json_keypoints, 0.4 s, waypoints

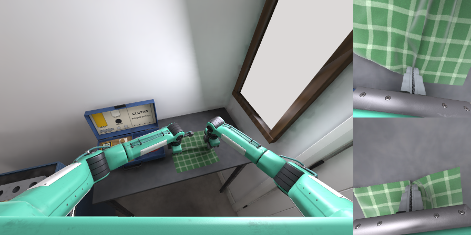R 599 -198 14, 0 0 -100, -97 -22 0, 3. L 558 7 13, 1 -1 -100, -98 -21 0, 2. Base. Head 0 49. Camera 130 0 829, 65 0 -76, 0 -100 0
{"right": {"points": [599.3, -197.6, 133.6, 609.7, -195.4, 13.5, 587.8, -200.4, 13.6]}, "left": {"points": [557.6, 7.9, 133.5, 547.6, 4.7, 13.4, 569.2, 9.3, 13.5]}, "base": [0.0, 0.0, 0.000], "head": [0.002, 0.860]}

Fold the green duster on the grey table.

{"right": {"points": [600.4, -198.8, 145.4, 609.5, -196.7, 25.3, 590.0, -201.2, 25.4]}, "left": {"points": [558.7, 8.6, 145.5, 549.4, 5.4, 25.4, 569.1, 9.7, 25.5]}, "base": [0.0, -0.1, 0.000], "head": [0.004, 0.859]}
